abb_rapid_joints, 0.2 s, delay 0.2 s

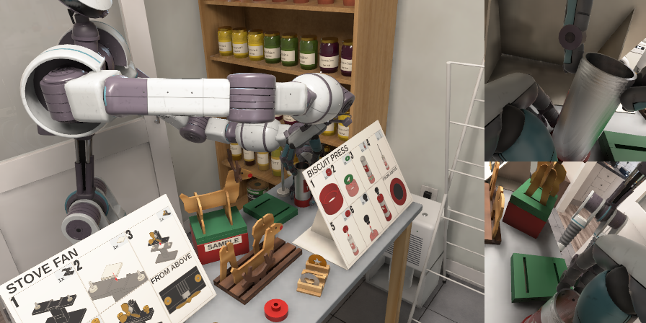R joints 101 25 -110 73 -56 98 44, 658 -122 140, -2 1 -100, -100 0 2, 42, tips 21 26 153, 34 88 154, 8 90 154. L joints 49 16 -43 72 87 -65 -6, 663 -116 19, -53 -52 -67, -70 71 0, 33, tips 22 -21 153, 22 -94 155, 9 -56 79. Torso joints 553. Base. Camera 333 -1319 840, 9 88 -47, 99 -15 -8
T_ROB_R: MoveAbsJ [101.3,25.1,-110.4,73.3,-55.8,97.7,44.2], vmax, fine, tool0;
T_ROB_R: g_MoveTo 42.2;
T_ROB_R: Set_thumb [21.0,26.5,153.0];
T_ROB_R: Set_index [33.9,88.4,154.4];
T_ROB_R: Set_middle [8.3,89.9,154.4];
T_ROB_L: MoveAbsJ [48.6,15.6,-43.2,72.4,86.6,-64.5,-6.0], vmax, fine, tool0;
T_ROB_L: g_MoveTo 33.3;
T_ROB_L: Set_thumb [21.6,-21.1,153.2];
T_ROB_L: Set_index [21.8,-93.6,154.7];
T_ROB_L: Set_middle [8.6,-55.9,79.1];
Set_torso [553.1];
Set_base [0.0,0.0,0.0];

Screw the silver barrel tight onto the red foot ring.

T_ROB_R: MoveAbsJ [101.3,25.1,-110.4,73.4,-55.8,97.6,44.2], vmax, fine, tool0;
T_ROB_R: g_MoveTo 35.5;
T_ROB_R: Set_thumb [21.0,27.4,153.0];
T_ROB_R: Set_index [33.9,87.9,154.4];
T_ROB_R: Set_middle [8.3,89.4,154.4];
T_ROB_L: MoveAbsJ [48.6,15.6,-43.2,72.4,86.6,-64.5,-5.9], vmax, fine, tool0;
T_ROB_L: g_MoveTo 18.4;
T_ROB_L: Set_thumb [25.0,-51.4,147.0];
T_ROB_L: Set_index [25.9,-63.8,147.7];
T_ROB_L: Set_middle [8.7,-55.2,79.7];
Set_base [0.0,0.1,0.0];
